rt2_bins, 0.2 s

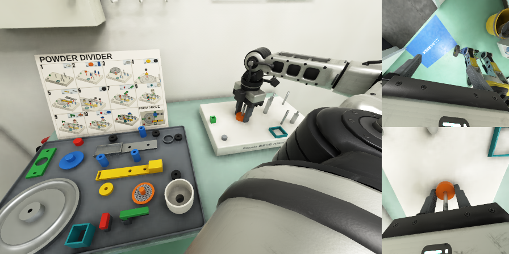R 267 -539 64, 0 0 -100, -90 43 0, 42. L 215 440 197, 0 0 -100, 0 -100 0, 110. Base. Head -47 42. Camera 97 -61 422, 51 -55 -67, -73 -68 0

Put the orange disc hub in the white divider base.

0 128 128 128 128 128 128 132 128 128 128 128 128 128 0 128 128 128 128 128
